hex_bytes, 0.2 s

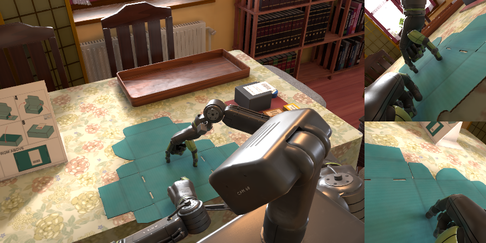R -39 776 841, -7 97 -25, -96 0 26, 57, tips 15 -3 124, 15 93 125, 6 44 74, -10 41 66, -21 39 60. L -27 793 678, -12 92 37, 18 38 -90, 30, tips 16 -16 107, 16 -77 107, 6 -44 74, -10 -40 66, -21 -39 59. Base. Camera 1544, -3 58 81, 100 5 0

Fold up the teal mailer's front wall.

80080080080080080067180B80380E80280E8018008008008008008008008008007EC78D7577E681380DB25800800800800800800800800800800800800800800800800800800
